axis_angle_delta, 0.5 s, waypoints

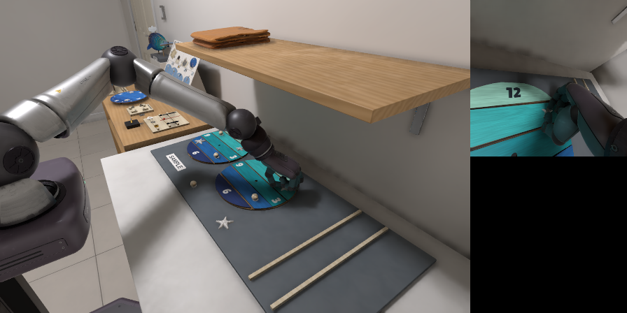R 630 -85 14, 1 0 -100, 78 -62 1, 0, tips 17 35 105, 18 58 106, 6 44 74, -10 40 66, -21 39 59. Base. Camera 224 -547 492, 41 75 -52, 86 -50 -4

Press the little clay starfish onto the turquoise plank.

position: -0.4 0.3 1.8; rotation: 0.04 0.42 0.91 1.1; gripper: 0.8; thumb: 0.1 -0.8 0.5; index: -0.2 1.0 0.3; middle: 0.0 0.1 0.1; ring: 0.0 0.0 0.0; little: 0.0 0.0 0.0
base: 0.0 0.0 0.0
